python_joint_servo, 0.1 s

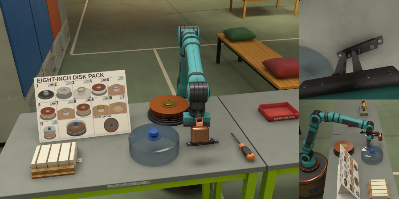R joints -8 17 85 0 77 0, 822 110 33, 0 0 -100, -15 99 0, 17. Base. Camera 1937 139 814, -87 -18 -47, -18 98 -3
arm.servo_j([-0.144, 0.302, 1.484, -0.003, 1.349, -0.002])
arm.gripper.move(0.017)
base.move(0.000, 0.000, 0.000)

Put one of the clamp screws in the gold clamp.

arm.servo_j([-0.145, 0.303, 1.482, -0.004, 1.351, -0.001])
arm.gripper.move(0.000)
